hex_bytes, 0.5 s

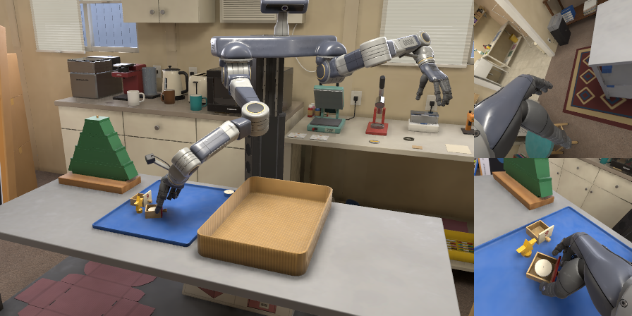R -261 588 1274, -40 91 -6, -13 0 99, 39, tips 15 9 124, 15 84 125, 6 44 74, -9 40 66, -22 39 60. L 736 294 1588, 0 100 0, -32 0 95, 96, tips 15 12 123, 21 -106 124, 4 -106 125, -13 -107 122, -28 -104 102. Base. Camera 629, 0 32 95, 100 0 0

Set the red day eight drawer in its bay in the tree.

7747FC86F7FF8C98039A58008198008007E0800800800800800800800800800800800800800800800800000800800800800800800800800800800800800800800800800800800
